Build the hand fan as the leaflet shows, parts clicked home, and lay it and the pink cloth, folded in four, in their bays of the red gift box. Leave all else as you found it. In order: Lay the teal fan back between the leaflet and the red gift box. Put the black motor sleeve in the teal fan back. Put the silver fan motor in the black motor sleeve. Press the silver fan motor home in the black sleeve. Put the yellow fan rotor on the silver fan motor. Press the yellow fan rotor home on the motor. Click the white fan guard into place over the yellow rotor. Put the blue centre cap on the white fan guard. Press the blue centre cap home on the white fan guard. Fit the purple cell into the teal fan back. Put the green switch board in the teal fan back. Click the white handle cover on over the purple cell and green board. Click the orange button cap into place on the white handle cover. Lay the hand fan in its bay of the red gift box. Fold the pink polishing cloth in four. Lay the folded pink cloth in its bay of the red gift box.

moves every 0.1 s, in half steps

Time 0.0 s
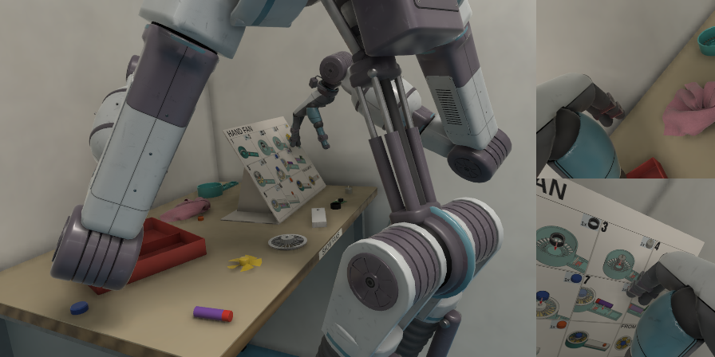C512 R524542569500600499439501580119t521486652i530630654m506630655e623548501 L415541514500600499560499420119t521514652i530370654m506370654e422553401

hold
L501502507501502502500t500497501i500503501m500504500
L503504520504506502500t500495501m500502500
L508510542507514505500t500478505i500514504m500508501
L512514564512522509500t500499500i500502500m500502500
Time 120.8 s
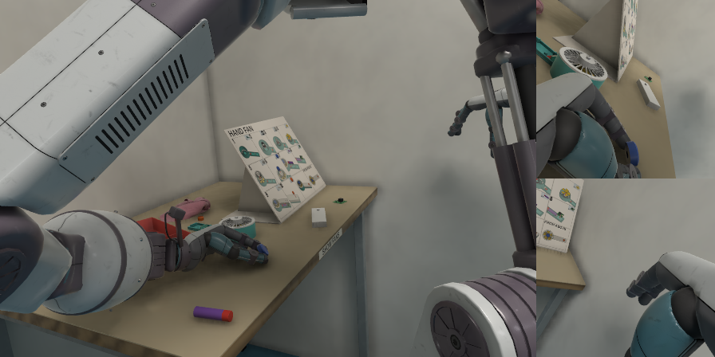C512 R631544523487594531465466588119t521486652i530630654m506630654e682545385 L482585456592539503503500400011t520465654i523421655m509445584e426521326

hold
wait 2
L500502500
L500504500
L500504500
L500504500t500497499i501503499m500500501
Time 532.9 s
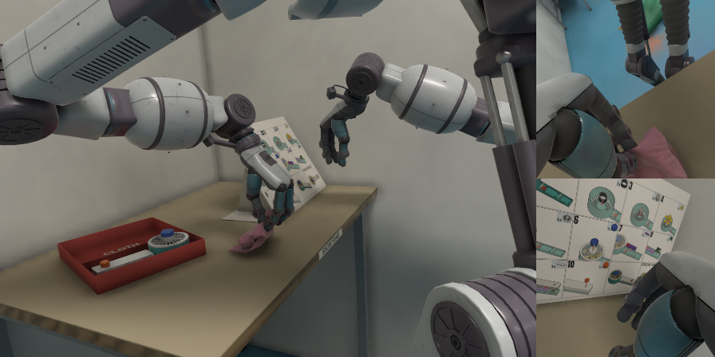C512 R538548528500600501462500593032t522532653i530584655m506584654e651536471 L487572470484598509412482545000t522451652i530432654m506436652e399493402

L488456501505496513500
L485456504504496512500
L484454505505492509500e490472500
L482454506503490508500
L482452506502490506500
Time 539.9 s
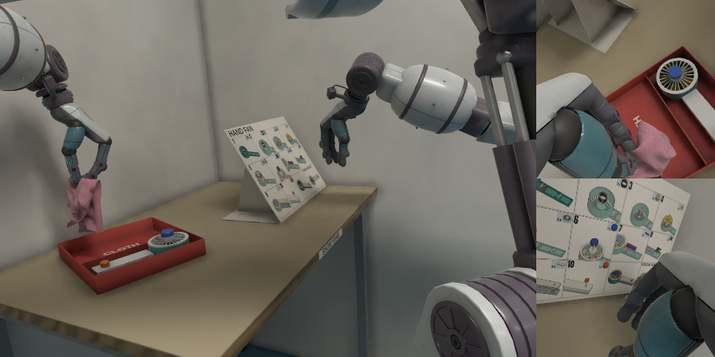C512 R538548528500600500462500593032t522532653i530584655m506584654e651536471 L383540478474594478428466440000t521451652i529433654m506437652e389458369

L497542492
L495550491
L494552492
L498550494
L503548500
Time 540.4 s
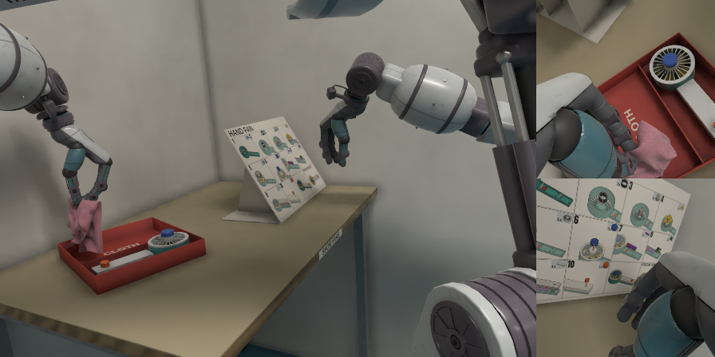C512 R538548528500600500462500593032t522532653i530584655m506584654e651536471 L382551476474594477428466439000t521451652i529433654m506437652e389460369

L509542505500500503500
L514540512498500504500
L518536516498500504500
L521536517498500504500
L522532518498500504500
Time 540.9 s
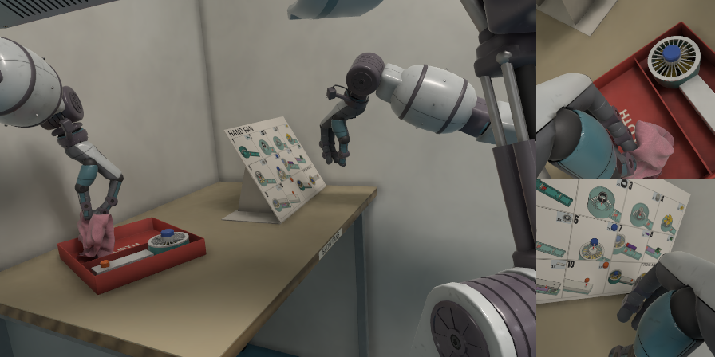C512 R538548528500600501462500593032t522532653i530584655m506584654e651536471 L385561479472593476429463440000t521451652i529433654m506437652e389465374

L524530521497500502500
L524528521497500502500
L526530520498500504500
L523528520e503514526
L524526521
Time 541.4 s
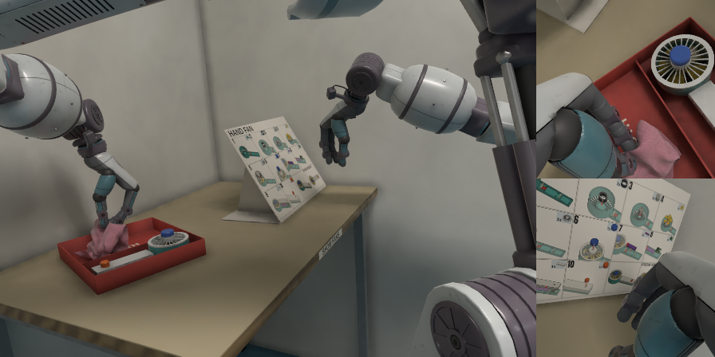C512 R538548528500600501462500593032t522532653i530584655m506584654e651536471 L392569484469591474430460441000t521451652i529433654m506437652e390471380

L522524521500500500500
L523524520
L523524520
L522522518
L521522517502500499500
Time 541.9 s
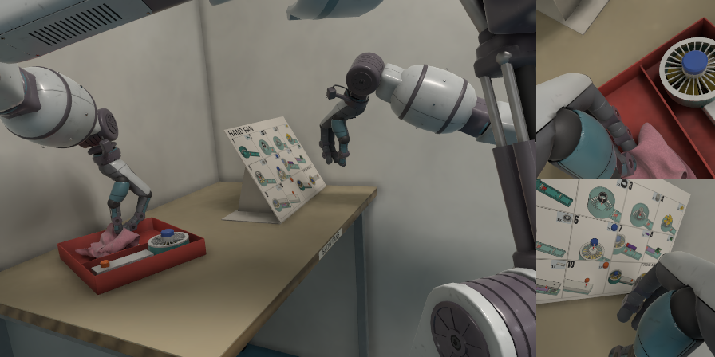C512 R538548528500600501462500593032t522532653i530584655m506584654e651536471 L397575489469591474430460441000t521451652i529433654m506437652e391475386

L518520514503500498500
L515518513
L515516513503500498500
L511512511
L508508507
